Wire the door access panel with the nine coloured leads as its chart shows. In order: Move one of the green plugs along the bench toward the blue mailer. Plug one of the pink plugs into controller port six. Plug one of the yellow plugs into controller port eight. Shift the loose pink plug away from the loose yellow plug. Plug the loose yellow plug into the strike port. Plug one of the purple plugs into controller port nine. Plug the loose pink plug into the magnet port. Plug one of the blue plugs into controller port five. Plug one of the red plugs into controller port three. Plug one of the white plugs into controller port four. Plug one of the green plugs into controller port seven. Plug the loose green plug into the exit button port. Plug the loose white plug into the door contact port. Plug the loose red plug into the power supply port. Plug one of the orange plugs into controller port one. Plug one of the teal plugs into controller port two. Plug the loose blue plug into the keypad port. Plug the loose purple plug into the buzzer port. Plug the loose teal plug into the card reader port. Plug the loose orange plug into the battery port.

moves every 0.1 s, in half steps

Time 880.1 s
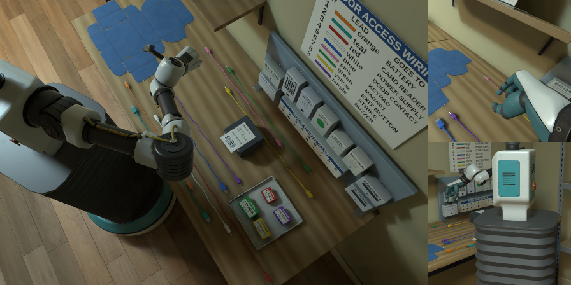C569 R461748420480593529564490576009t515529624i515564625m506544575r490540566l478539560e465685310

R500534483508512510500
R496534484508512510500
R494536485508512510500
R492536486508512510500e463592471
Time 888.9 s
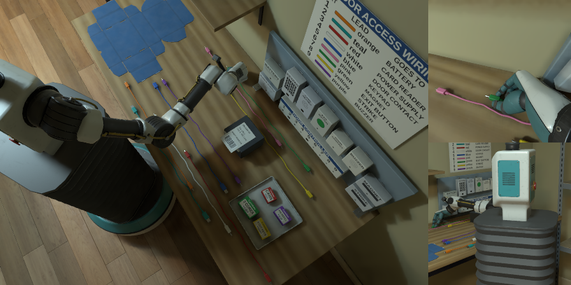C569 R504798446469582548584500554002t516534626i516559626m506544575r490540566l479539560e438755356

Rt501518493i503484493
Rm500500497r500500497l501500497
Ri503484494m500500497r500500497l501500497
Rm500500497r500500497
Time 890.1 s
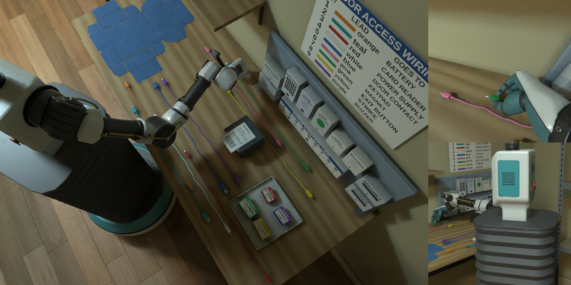C569 R504791447469582548584500554001t515535625i516559626m506544564r490541557l479540552e438755356

R450462571
R435482594
R431492599
R431494599
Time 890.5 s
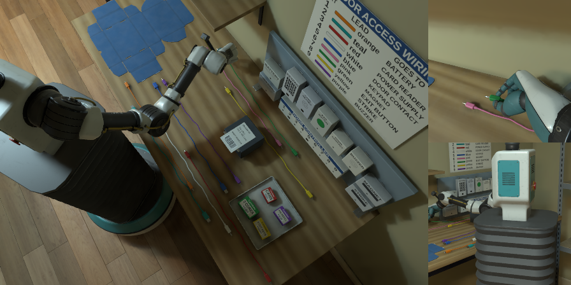C569 R493786464468582548584501554002t515535624i516559626m506545564r490542557l478541551e431756370

R433496599
R433496599501500497500
R432500597
R439510586
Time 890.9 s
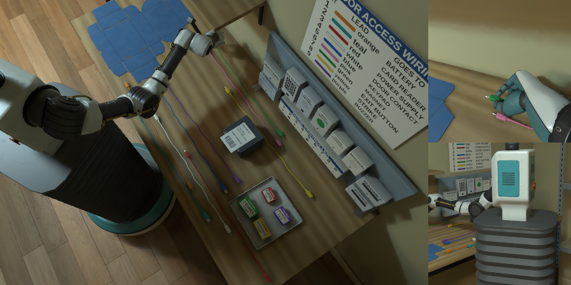C569 R479787484469582548584500555002t515535624i516559626m506545564r490542557l478541551e421752386

R451526568
R469538542
R486544518t502509498l500501500
R495536504t502508498
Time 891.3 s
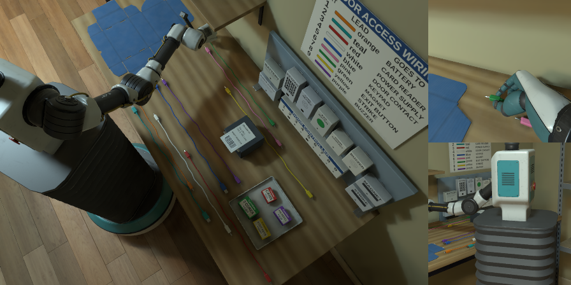C569 R473794494469582548584500555002t515535624i516559626m506545564r490542557l478541551e417747394

R497528497
R497512499
R497504499
hold
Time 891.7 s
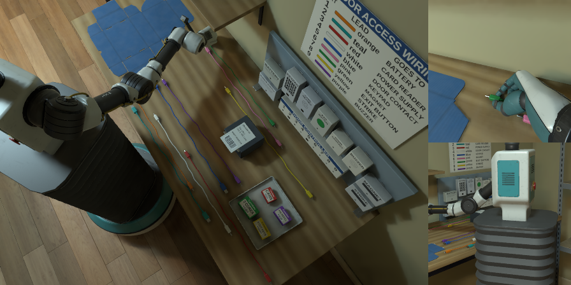C569 R473798494469582548584500555002t516535624i516559626m506545564r490542557l478542551e418746395

hold
Rt500504499i500496499
Rt499500500i500499500
Rt500498500i500502500
Rt500496500i500504500
Rt500494500i500506500m500500502r500500502l500499501
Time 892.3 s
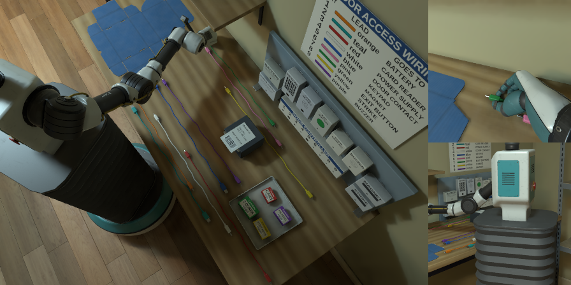C569 R473798494469582548584500555004t516534624i516561626m506545564r490542557l478542551e418746395

Rt499494500i499506500m500498504r500499504l500500503
Rt498494500m500497505l500499504
Rm500499506r501497504
R497492499i499502500r500498504l501497504
